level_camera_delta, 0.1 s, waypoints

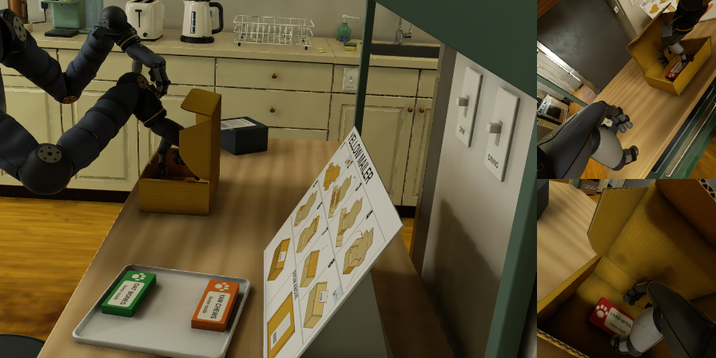R -175 509 1360, 0 100 0, 100 0 -2, 62, tips 15 8 124, 24 85 125, 6 85 126, -10 41 65, -21 38 59. L -300 401 1670, 8 100 -3, -93 8 35, 30, tips 15 -24 124, 24 -70 125, 6 -70 125, -10 -40 66, -21 -39 60. Base. Camera 1425, 2 35 94, 100 -5 0

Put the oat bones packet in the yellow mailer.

R493476500500500501499t500500500m500500499r500500501l500501501 L500500499500500500501t500500501i500501500m500500500r499500500l500500500 B500500500
